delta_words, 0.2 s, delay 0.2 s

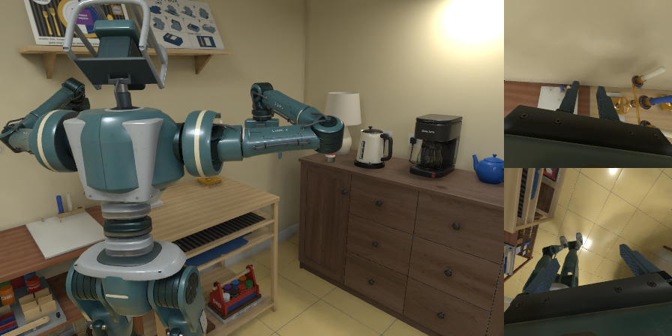R 31 287 1130, 0 100 0, 99 0 -15, 110. L -791 213 1512, -39 71 59, 84 0 55, 33. Base. Camera 696, 0 28 96, 100 2 0

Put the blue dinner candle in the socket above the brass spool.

R right 0 L left 23 down 49 away 2 tipaway 0 B500500500
